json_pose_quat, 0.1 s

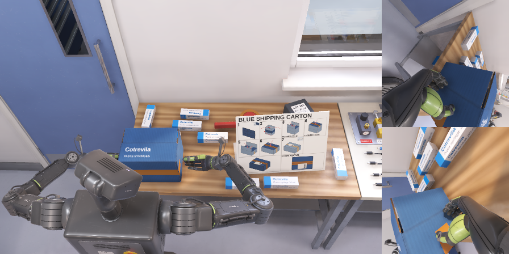R 474 -172 915, -1 100 0, 54 1 -84, 50, tips 15 14 125, 21 79 126, 4 79 125, -12 79 122, -28 82 109. L 477 154 922, 1 -100 2, -55 1 83, 50, tips 15 -14 124, 21 -79 125, 4 -79 125, -12 -80 122, -28 -82 109. Base. Camera -433 -352 2331, 61 10 -79, 7 -100 -7
{"right": {"position": [0.474, -0.172, 0.915], "rotation": [0.679, -0.677, -0.204, -0.198], "gripper": 0.050, "thumb": [0.015, 0.014, 0.125], "index": [0.021, 0.079, 0.126], "middle": [0.004, 0.079, 0.125], "ring": [-0.012, 0.079, 0.122], "little": [-0.028, 0.082, 0.109]}, "left": {"position": [0.477, 0.154, 0.922], "rotation": [0.682, 0.672, -0.199, 0.207], "gripper": 0.050, "thumb": [0.015, -0.014, 0.124], "index": [0.021, -0.079, 0.125], "middle": [0.004, -0.079, 0.125], "ring": [-0.012, -0.080, 0.122], "little": [-0.028, -0.082, 0.109]}, "base": [0.000, 0.000, 0.000]}

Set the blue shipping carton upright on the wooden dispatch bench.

{"right": {"position": [0.475, -0.173, 0.914], "rotation": [0.702, -0.704, -0.079, -0.072], "middle": [0.004, 0.080, 0.125], "ring": [-0.012, 0.080, 0.121]}, "left": {"position": [0.478, 0.154, 0.920], "rotation": [0.705, 0.701, -0.074, 0.079], "thumb": [0.015, -0.015, 0.124], "middle": [0.004, -0.080, 0.125]}}
